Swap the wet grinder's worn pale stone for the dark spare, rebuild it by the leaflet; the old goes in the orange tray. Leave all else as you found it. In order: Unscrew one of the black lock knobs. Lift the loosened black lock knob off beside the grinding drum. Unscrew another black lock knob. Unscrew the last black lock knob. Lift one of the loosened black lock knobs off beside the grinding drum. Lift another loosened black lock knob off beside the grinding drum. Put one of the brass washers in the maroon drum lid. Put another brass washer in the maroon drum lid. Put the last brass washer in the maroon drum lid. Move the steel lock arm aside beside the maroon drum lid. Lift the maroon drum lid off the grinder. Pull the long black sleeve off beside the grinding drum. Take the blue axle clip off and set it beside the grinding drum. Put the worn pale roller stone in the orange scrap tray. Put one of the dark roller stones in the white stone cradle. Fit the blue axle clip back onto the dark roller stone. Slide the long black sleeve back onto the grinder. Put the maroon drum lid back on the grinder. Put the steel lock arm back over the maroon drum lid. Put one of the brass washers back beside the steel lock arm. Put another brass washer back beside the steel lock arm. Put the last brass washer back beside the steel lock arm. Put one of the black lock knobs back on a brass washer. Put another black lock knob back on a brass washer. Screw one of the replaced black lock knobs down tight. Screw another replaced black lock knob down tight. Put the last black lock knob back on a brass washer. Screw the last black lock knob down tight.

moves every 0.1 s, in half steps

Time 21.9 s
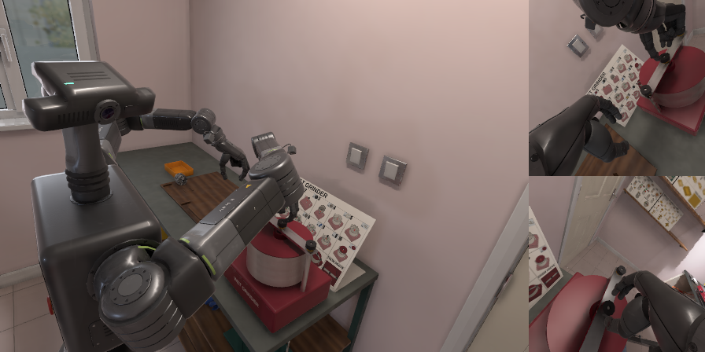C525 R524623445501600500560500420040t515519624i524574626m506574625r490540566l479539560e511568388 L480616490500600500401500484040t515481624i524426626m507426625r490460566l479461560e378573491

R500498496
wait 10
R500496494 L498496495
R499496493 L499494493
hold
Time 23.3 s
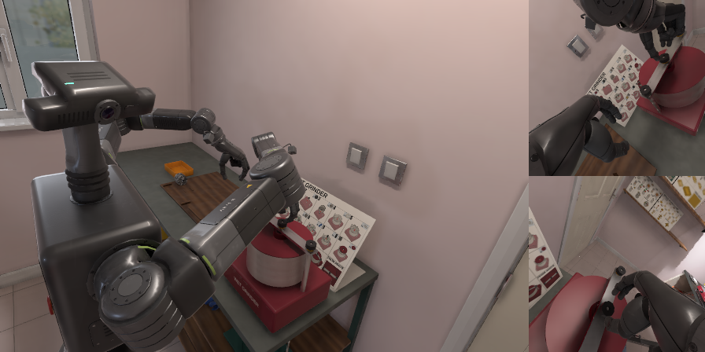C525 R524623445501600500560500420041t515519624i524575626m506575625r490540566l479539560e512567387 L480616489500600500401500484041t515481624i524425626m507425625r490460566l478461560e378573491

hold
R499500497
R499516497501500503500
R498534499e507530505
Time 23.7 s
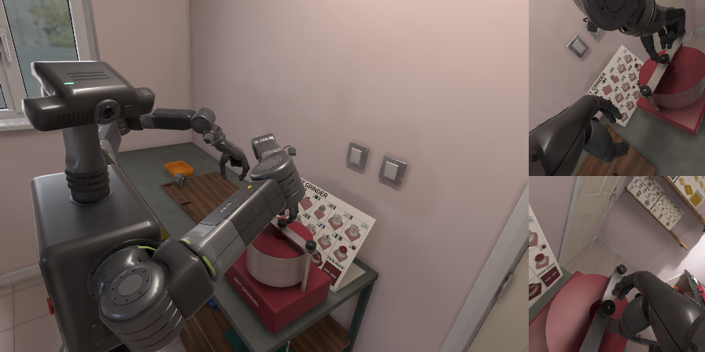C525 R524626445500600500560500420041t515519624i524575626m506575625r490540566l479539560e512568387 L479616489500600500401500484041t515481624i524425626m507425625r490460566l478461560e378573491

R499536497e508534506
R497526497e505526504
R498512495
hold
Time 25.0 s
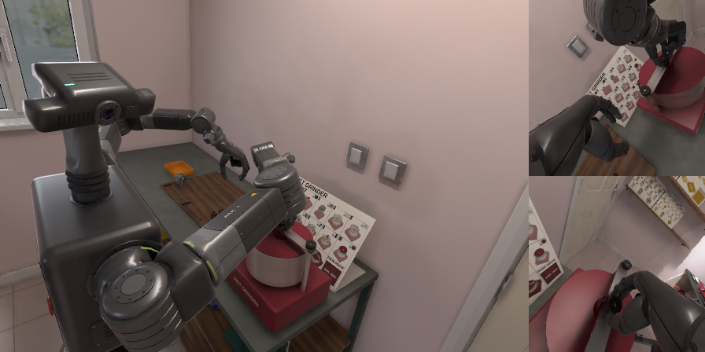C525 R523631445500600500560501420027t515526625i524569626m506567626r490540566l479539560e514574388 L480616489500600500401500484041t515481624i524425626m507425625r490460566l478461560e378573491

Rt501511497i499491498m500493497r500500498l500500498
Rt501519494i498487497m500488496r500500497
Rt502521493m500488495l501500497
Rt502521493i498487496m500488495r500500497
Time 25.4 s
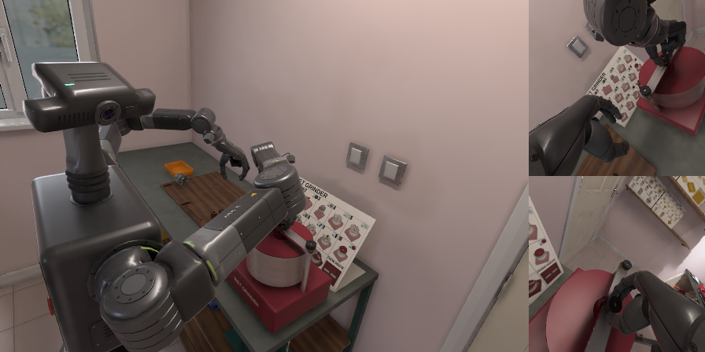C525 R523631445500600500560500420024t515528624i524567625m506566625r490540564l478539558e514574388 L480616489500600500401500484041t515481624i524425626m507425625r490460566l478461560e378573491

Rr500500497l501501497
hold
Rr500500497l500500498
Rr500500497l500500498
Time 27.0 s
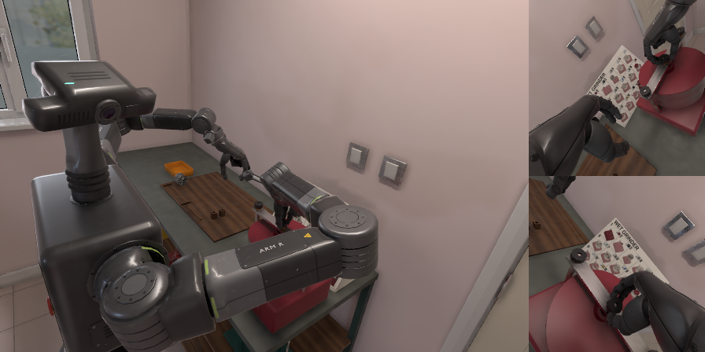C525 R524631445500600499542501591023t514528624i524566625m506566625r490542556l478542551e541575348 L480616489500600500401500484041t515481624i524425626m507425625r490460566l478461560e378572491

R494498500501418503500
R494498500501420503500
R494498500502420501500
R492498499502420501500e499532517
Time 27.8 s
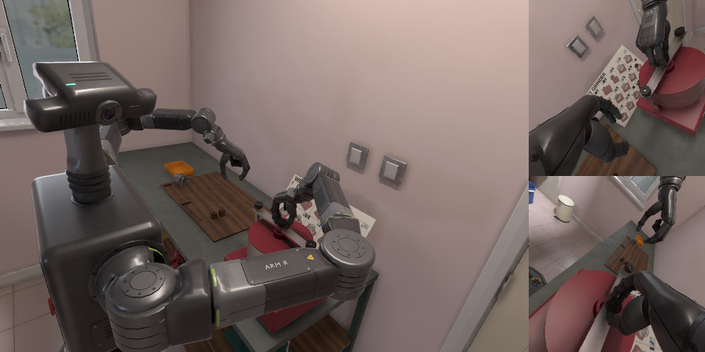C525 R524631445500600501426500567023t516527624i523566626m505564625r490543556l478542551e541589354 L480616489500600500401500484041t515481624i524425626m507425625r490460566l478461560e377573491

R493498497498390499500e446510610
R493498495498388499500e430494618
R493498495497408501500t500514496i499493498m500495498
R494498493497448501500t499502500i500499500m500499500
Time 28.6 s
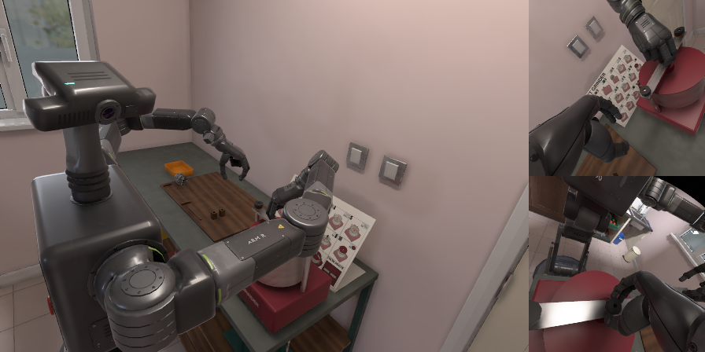C525 R524631445500600501400500491028t517523625i524567626m505565625r490543556l478542551e527589377 L480616489500600500401500484041t515481624i524425626m507425625r490460566l478461560e378573491

R500500496500596500500t499496499i500506500m500507500r500498502l500499502e570508399
R501496492499610502500r500499503l501497503
R499496491501606503500t500498500m501504500r500498507l501498505
R497496497502600501500t500500501i500501500l500499503e532474418
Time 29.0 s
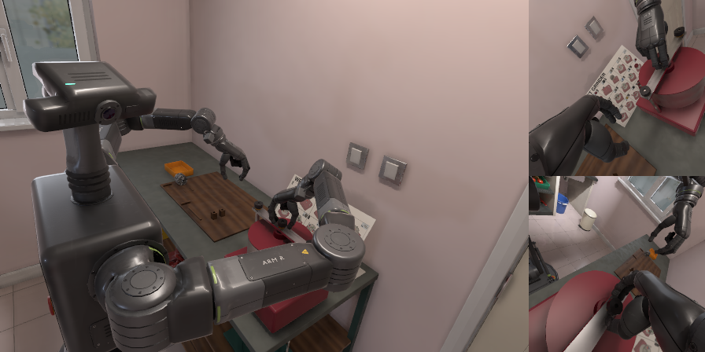C525 R524631445500600500423500564039t515520624i524574626m506573625r490541559l479539554e540590355 L480616489500600500401500484041t515481624i524425626m507425625r490460566l478461560e378573491

R496496498502596501500l500500502e519448432
R498498499501586503500r500500502l500500502
R499500497499580502500r500500502
R500496496500578500500r500500502
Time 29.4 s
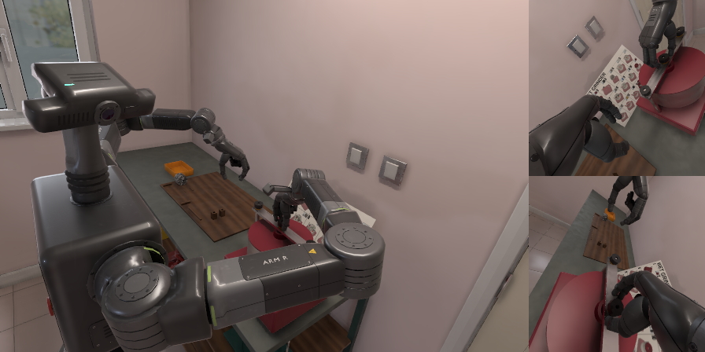C525 R523631445500600500479500598038t515520625i524574626m506573625r490540564l478539557e543579345 L479616489500600500401500484041t515481624i524425626m507425625r490460566l478461560e378573491

R500496496500576500500r500500502l501500502
R500498496500574500500r500500502e489470515
R499498497500578500500
R500498500500588500500l500500501
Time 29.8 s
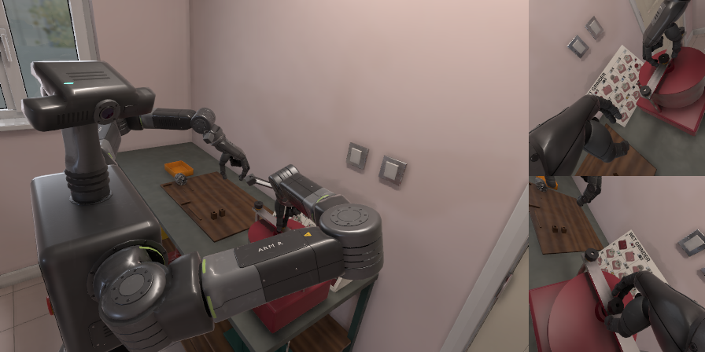C525 R523631445499600500536500593038t515520625i524574626m506573625r490540566l479539559e540570347 L480616489500600500401500484041t515481624i524425626m507425625r490460566l478461560e378573491

R501498498500598500500
R499496497500604500500e460476577
R499496497498610499500
R499498497498614499500e445492592
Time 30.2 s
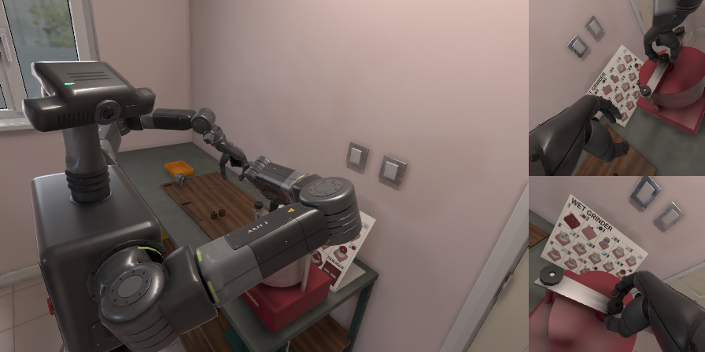C525 R524631445499600501591501542038t515520625i524574626m506573625r490540566l479539560e532566362 L480616489500600500401500484041t515481624i524425626m507425625r490460566l478461560e378573491

R499498497498612499500t500503500i500497500m500498501
R500498496498612499500t500506500i500494500m500496501
R498498495497610501500m500495500e454552574
R498498495499612502500t499505500i500494500m500494500
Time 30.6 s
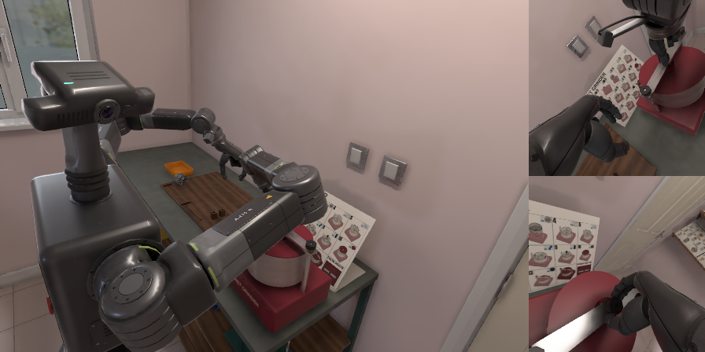C525 R524630445500600501592500460030t516525625i524569626m506570626r490540566l479539560e522571380 L480616489500600500401500484041t515481624i524425626m507425625r490460566l478461560e378572491

R498502495497606501500t499505500m500499500e440524562
R495500496497568501500t500503499i500498499m500498499
R495496496500524500500t502512497i499495499m500495498r500500498l500500498
Rt503518494i498490497m499488495r500500497l501500497e494496504
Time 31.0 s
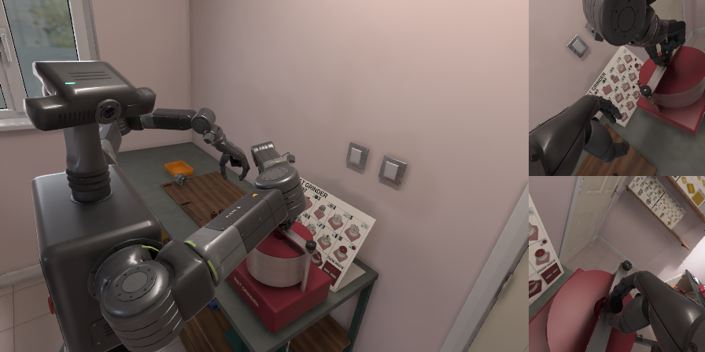C525 R524631445500600500560500420026t515528624i524568626m507569626r490540566l479539559e514575388 L480616490500600500401500484041t515481624i524425626m507425625r490460566l478461560e378572491

R498496495500494500500t503521493i498487496m499487495
R498498495500456500500r500500497l501501497e523500481
R497496497501414503500t501521493i498487496m500488496r500500497e551502456
R499496497501394503500l500500498
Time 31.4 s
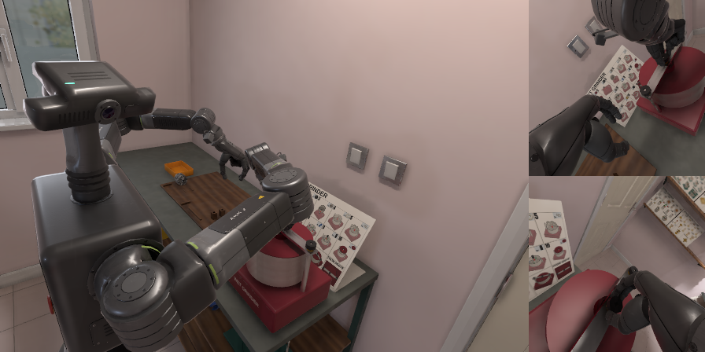C525 R524631445499600500582500443023t517529624i524567625m506567625r490540562l479540556e519574383 L479616489500600500401500484041t515481624i524425626m507425625r490460566l478461560e378573491

R499496497502390501500r500500497l500500498
R499496497501390498500
R498496499500388500500r500501497l500501498
R498496499502388501500
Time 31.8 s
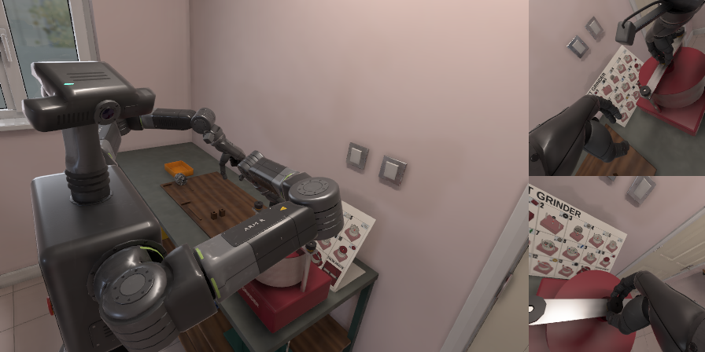C525 R524631445500600499597500523023t516528624i523566625m506567625r490540559l479540553e531571367 L480616489500600500401500484041t515481624i524425626m507425625r490460566l478461560e378573491

R497498497502390501500
R497498497502392501500i499488497r500501498l500501498
R496498498502394501500e532522427
R496496498502402501500
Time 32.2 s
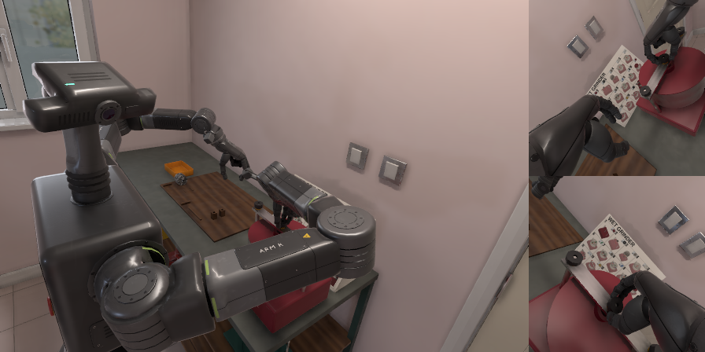C525 R524631445500600500550500587023t515528624i524566625m506567625r490542557l478541551e541575350 L480616489500600500401500484041t515481624i524425626m507425625r490460566l478461560e378573491

R496496498502414501500t502522493r499501499
R496498498502418501500
R496498498502418501500
R496498498500418500500e501534513
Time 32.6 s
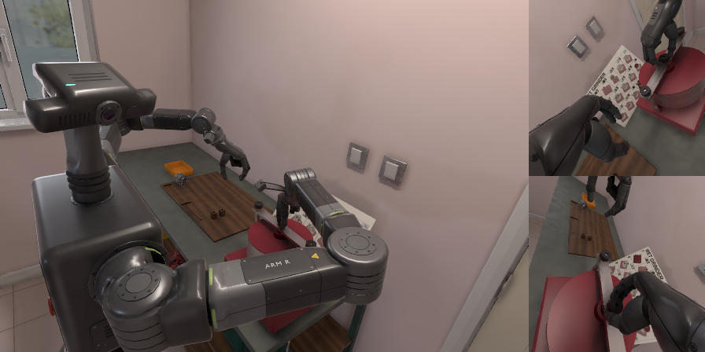C525 R524631445500600500488500599023t514528624i524565625m506567625r490542556l478541551e543583344 L480616489500600500401500484041t515481624i524425626m507425625r490460566l478461560e378573491

R496498498500420500500
R496498500500414500500e491538544
R496498498500408500500
R496498498500400500500
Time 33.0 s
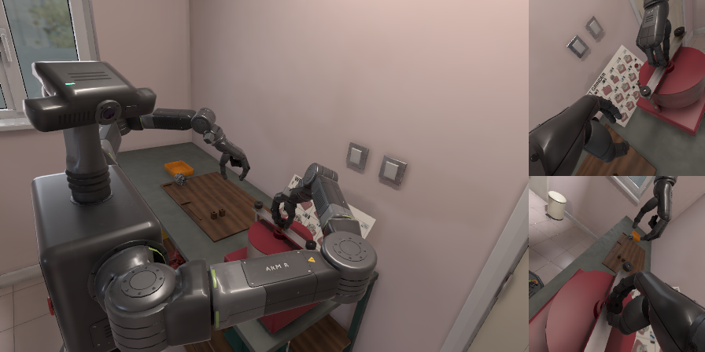C525 R524631445500600500431500573023t515527624i524565625m506566625r490542556l478541551e541590353 L480616489500600500401500484041t515481624i524425626m507425625r490460566l478461560e377573491

R496498498500392500500e454508602
R494498498500390500500
R494498498500394500500t501519495i498492498m500492497r500501500
R494498498498430499500t500507498i499497499m500497499
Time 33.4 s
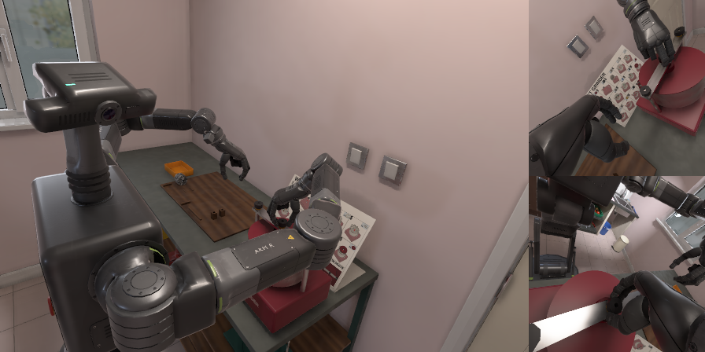C525 R524631445499600501400499502023t516527624i524565625m506566625r490542556l478541551e529590375 L480616489500600500401500484041t515481624i524425626m507425625r490460566l478461560e378573491

R494498498498470499500t499500500i500501500m500501500r500499500 L499498497
Rt498499500m500502500r500499500
R498498495t498500500i500502500m500503500
Rt498499499i500503500m500503500
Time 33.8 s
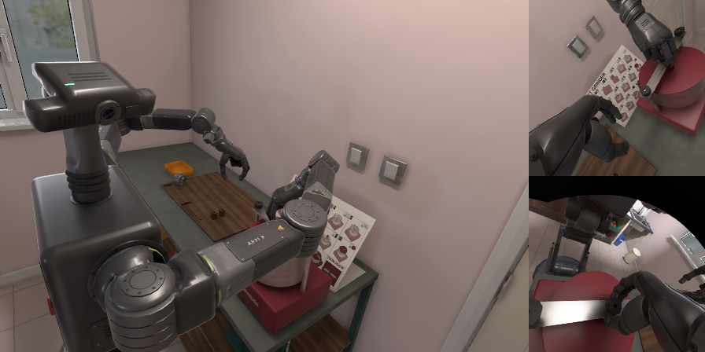C525 R524631445499600501401499489028t517523625i524566626m506567625r490542556l478541551e526590379 L480616489500600500401500484041t515481624i524425626m507425625r490460566l478461560e378573491

Rt498497499i500506500m500505500r500500501l500500501
Rt498496499i500506500m500505500r500500503l500499503
R500498496499518497500t497497500m500504500r500499504
R500498494499560497500t499499500r500499507l501498505e550504436 Le502502501
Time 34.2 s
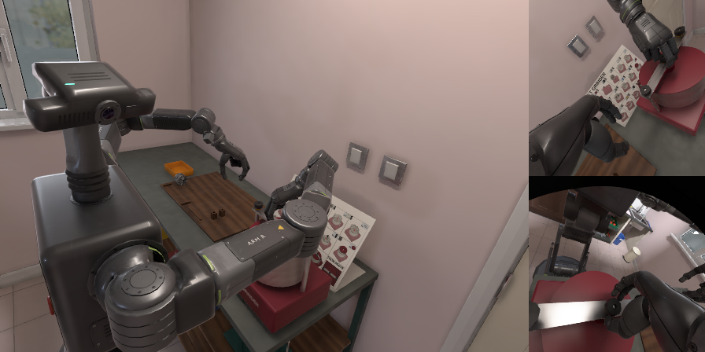C525 R523631446500600500400500494038t515519624i524573626m506572625r490542559l478540553e527590378 L479616490500600500401500484041t515481624i524425626m507425625r490460566l478461560e378573491

R503498493500596500500l501499504
R503498493501610503500t500501500r500499505e565502388
R500498494501608503500r500500502l500500503
R497496497502602501500t500501500r500500502l500500502e533474414
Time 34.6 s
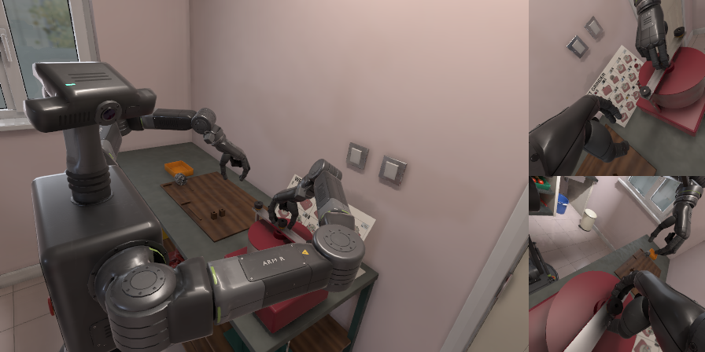C525 R524631445500600499423500564038t515520624i524573626m506573625r490540565l479539557e540590356 L480616489500600500401500484041t515481624i524425626m507425625r490460566l478461560e378573491

R496496498502596501500r500500501e520456435
R498496499502586501500l501500501
R499498497502578501500e501446472
R499496497500578500500
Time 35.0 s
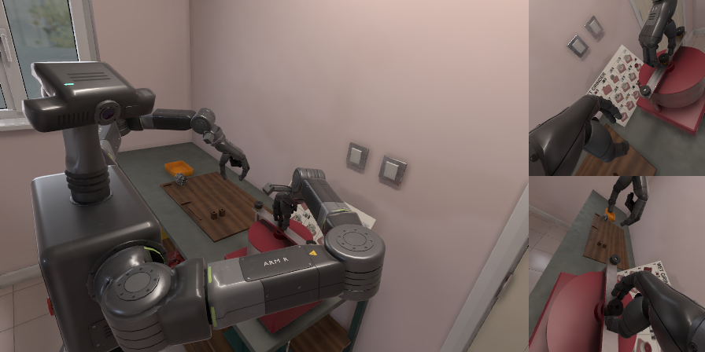C525 R523631445500600500479500598038t515520624i524573626m506573625r490540566l479539559e543579345 L480616489500600500401500484041t515481624i524425626m507425625r490460566l478461560e378573491

R500498496500578500500
R499498497500576500500e491474511
R501498498500578500500
R501498498500588500500
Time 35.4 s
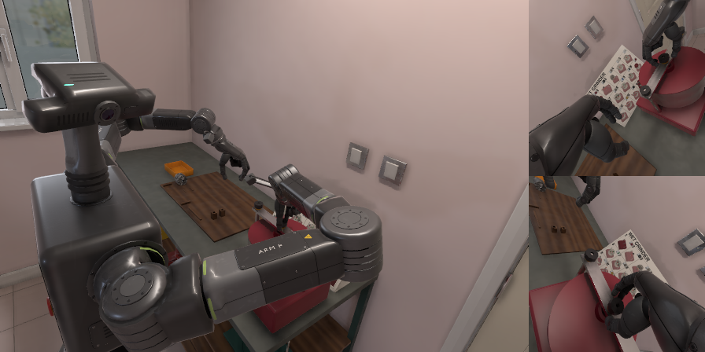C525 R523631445500600500537500593038t515520624i524573626m506573625r490540566l479539559e540572347 L480616489500600500401500484041t515481624i524425626m507425625r490460566l478461560e378573491

R501496498500596500500
R499498497500604500500
R499496497500608500500e454484587
R499496497498612499500
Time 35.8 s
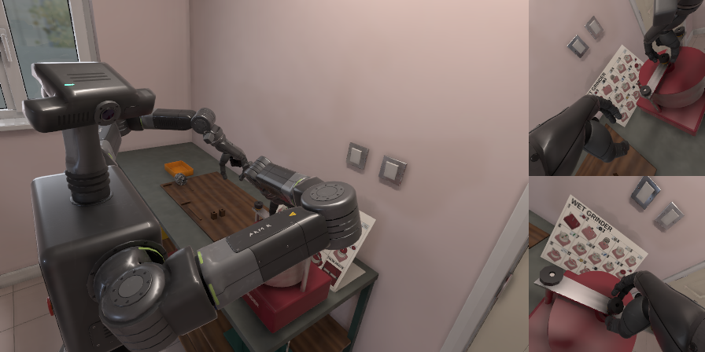C525 R523631445499600501591500542038t515520624i524573626m506573625r490540566l479539559e533567362 L480616489500600500401500484041t515481624i524425626m507425625r490460566l478461560e378573491

R499498497498612499500t500502500i500497500m500498500
R498500495497612501500t500505500i500495500m500495500
R498498495497612501500i500494500
R498498495497610501500t500504500i500494500m500495500
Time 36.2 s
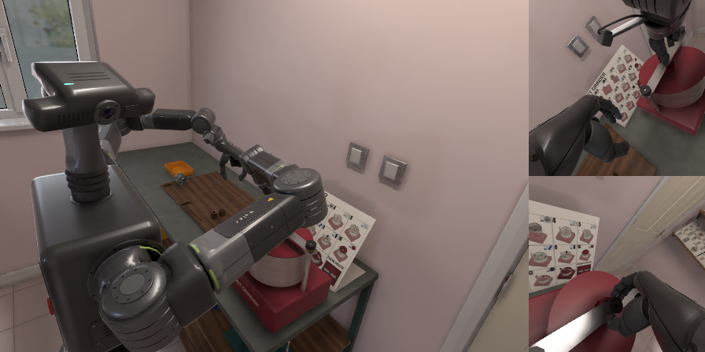C525 R524630445500600501591500460030t515524624i524569626m506569625r490540566l479539559e522572380 L480616489500600500401500484041t515481624i524425626m507425625r490460566l478461560e378573491

R498500495497604501500t500504500i500494500m500495500e440520562
R495500496499568502500i499500500m500500499e454498539
R494496498500524500500t500499500i499498500m500499500
Rt501506498i498493498m500495498r500500499l500500499
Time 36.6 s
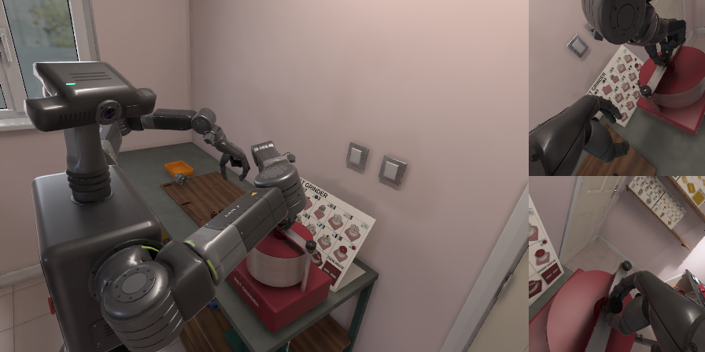C525 R524630445500600500560500420027t515526624i524568626m506569625r490540566l479539559e514573388 L480616490500600500401500484041t515481624i524425626m507425625r490460566l478461560e378573491

R498498495500494500500t502515496i498488497m499490497r500500497l500500498
R498500495499458502500t502522493i498485495m499488495l500500497e525506480
R497498497501414503500i498486496m499490496r500500497e552506457
R499496497502392501500i498486496r500500497l501501498e554480442
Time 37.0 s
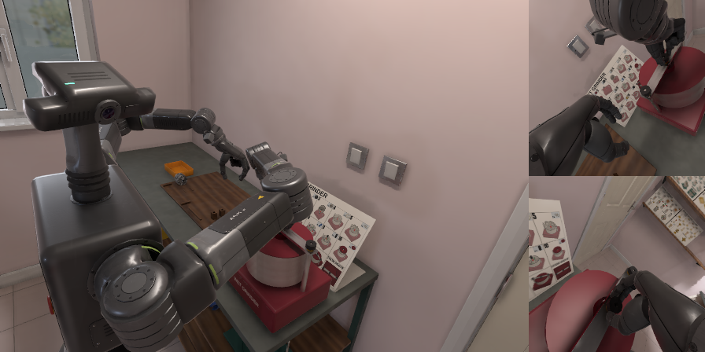C525 R524631445500600500575500434023t516528624i524567626m505565625r490540563l479539557e519574383 L480616489500600500401500484041t515481624i524425626m507425625r490460566l478461560e378573491

R499498497503388499500r500500497l501501498
R497498497502386501500r500500497l501501498
R496498498500388500500r500500497l500500498
R498498499500390500500
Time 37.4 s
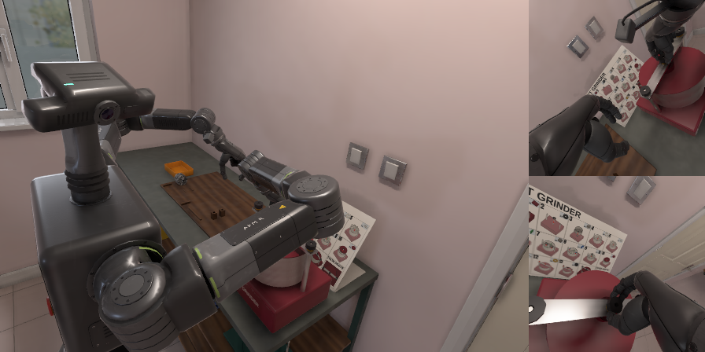C525 R524631445500600500597500523023t515528624i524566626m505566625r490540560l479540554e531570367 L480616489500600500401500484041t515481624i524425626m507425625r490460566l478461560e378573491

R496498498502392501500t500517495i498487496m501491497r500501497l500500498e548510414
R496498498502390501500t500514496i498490497m501493498l500501498
R496498498502394501500
R496498498502404501500t502516495i498489497m500492497r500501499l500501499
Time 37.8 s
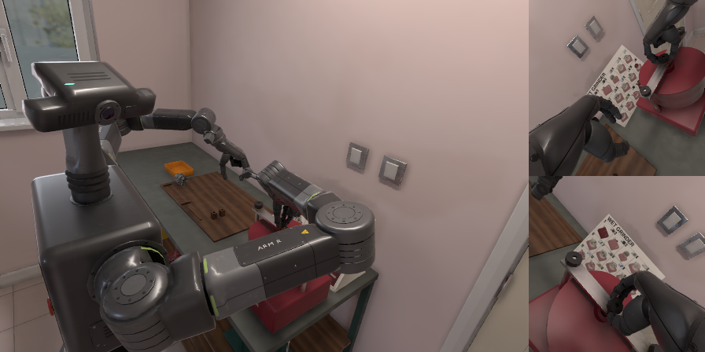C525 R524630445500600500551500586023t513528624i524566626m506566625r490541557l479541552e540574350 L480616489500600500401500484041t515481624i524425626m507425625r490460566l478461560e378573491

R496498498502412501500t503519495m500491497l500501499e517524459
R496498498502418501500t503521493i498487496m500490496r499501499
R496498498500422500500r499501499
R496498498500422500500t504522493
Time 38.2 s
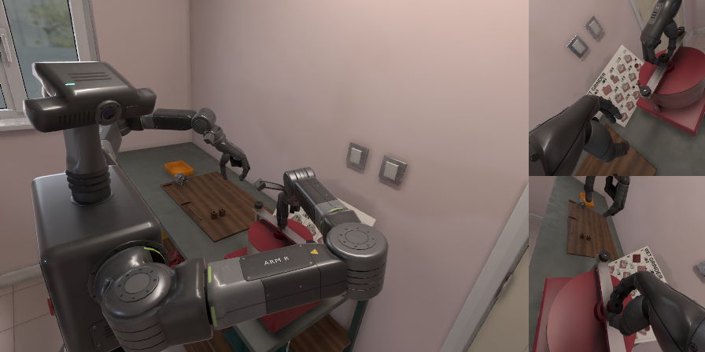C525 R524630445500600500490500600023t513527624i524565625m505565625r490542556l478542551e543580344 L480616489500600500401500484041t515481624i524425626m507425625r490460566l478461560e378573491

R496498498502418501500i498488497r500501499e498538525
R496498498502412501500
R496498498500408500500
R496498498500400500500
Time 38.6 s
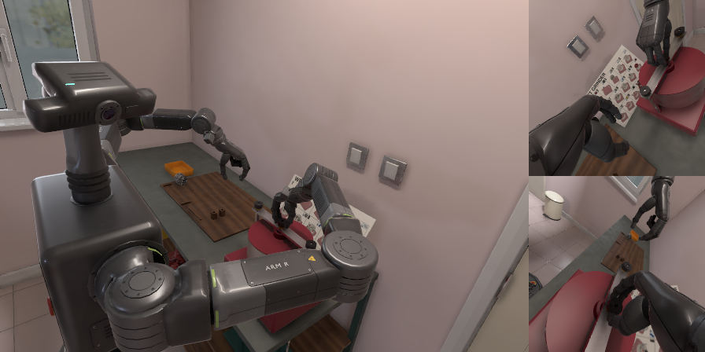C525 R524630445499600500439499580023t515527624i524565626m505565624r490543556l478542551e542589352 L480616489500600500401500484041t515481624i524425626m507425625r490460566l478461560e378573491

R496498498501392498500e456512601
R494498498501390498500
R494498498498392499500t500519495i499490497m500494498
R494498498498426499500t499508498i499496499m500498499
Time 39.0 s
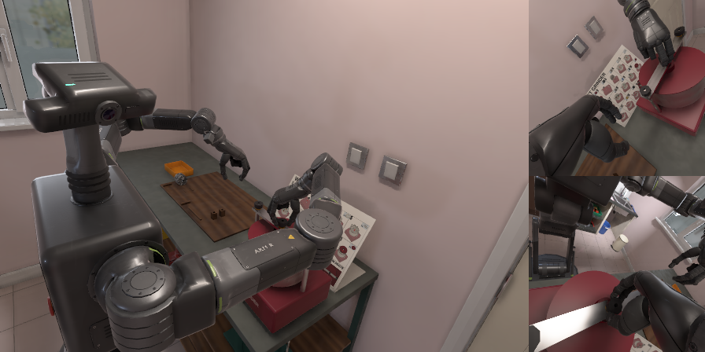C525 R524630445500600501401499512023t516527624i524565626m505564624r490543556l478542551e529590375 L480616489500600500401500484041t515481624i524425626m507425625r490460566l478461560e378573491

R495498496498470499500t499500500i500501500m500501500
Rt499499500m500502500
R498498495498500499500t498499500i500502500m500503500
R499500497498536499500t499499499i500503500m500503500e528500464
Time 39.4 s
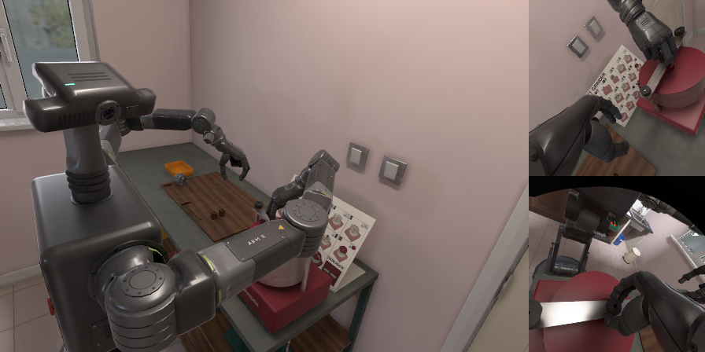C525 R523630445499600501401499490028t517523624i524566626m505566624r490543556l478542551e526589379 L480616489500600500401500484041t515481624i524425626m507425625r490460566l478461560e378573491

R499500497496582498500t499497499i500505500m500505500r500500501
R501498492498606499500t499497500i500507500m500506501r500499502l500499501
R502496490500612500500t499497500r500498506l501498505e560496391
R499496493500604500500i500502499r500499504l500498504e541482406
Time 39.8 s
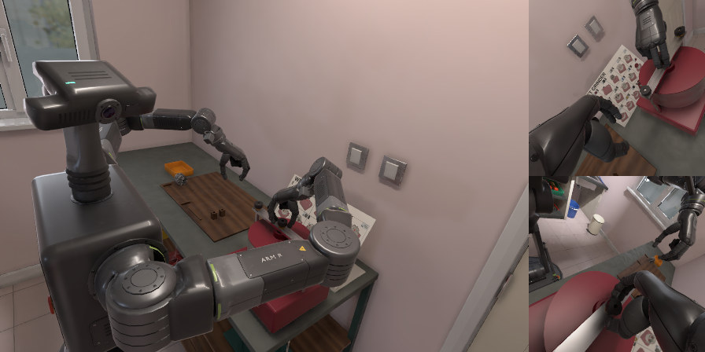C525 R524631445500600500418500557038t515519624i524573626m505572625r490542558l478541552e539590358 L480616489500600500401500484041t515481624i524425626m507425625r490460566l478461560e378573491

R497496497500596500500t500501500m501501500r500499506l501498506e524458426
R499498497502590501500m501501500r500499505
R501498498502584501500r500499505l501499504
R499498497500578500500r500500502e496440479
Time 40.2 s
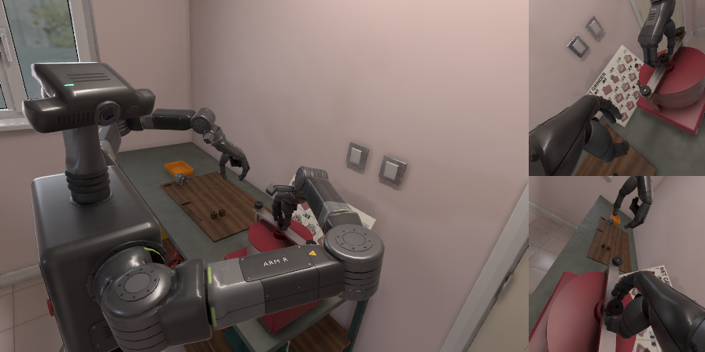C525 R523631445500600500472500596038t515520624i524573625m506573625r490540565l479539558e543580345 L479616489500600500401500484041t515481624i524425626m507425625r490460566l478461560e378573491

R500496496500576500500r500500501
R500498496500576500500e490458504
R499498497500578500500e490480520
R499496497500584500500
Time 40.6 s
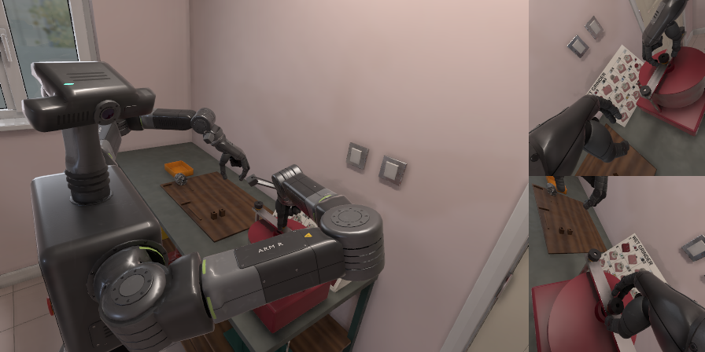C525 R523631445499600500529500596038t515520624i524573625m506573625r490540566l479539559e541571346 L480616489500600500401500484041t515481624i524425626m507425625r490460566l478461560e378573491

R499498497500592500500
R501498498500600500500e465472570
R501498498498608499500
R501496498498610499500
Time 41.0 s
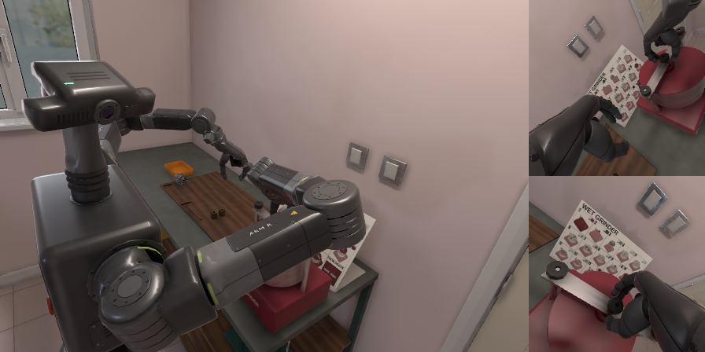C525 R524630445499600501586501551038t515520624i524573625m506573625r490540566l479539559e534566360 L480616489500600500401500484041t515481624i524425626m507425625r490460566l478461560e378573491

R499498497498612499500e443498591
R498498495498612499500t500504500i500496500m500495500
R497496497498612499500e448536580
R497498497497610501500t500504500i500496500m500495500e455562572
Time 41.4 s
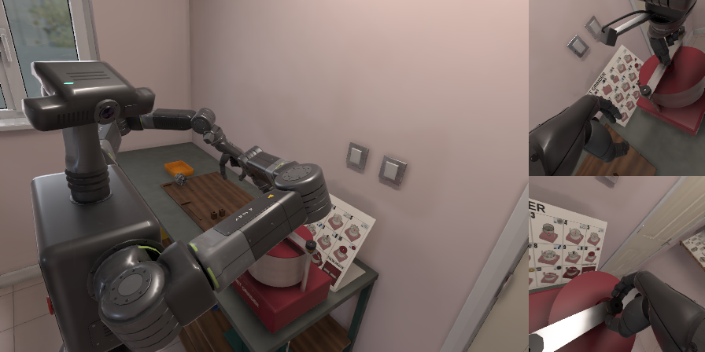C525 R524630445500600501596500470032t515523624i524570625m506570625r490540566l479539559e523569378 L480616489500600500401500484041t515481624i524425626m507425625r490460566l478461560e378573491

R498500495497612503500t500503500i500496500m500495500e447546567
R496500494497590501500t500503500i500496500m500499499e444508553
R495498496500544500500t500503500i500501500
Rt500504500m500501500
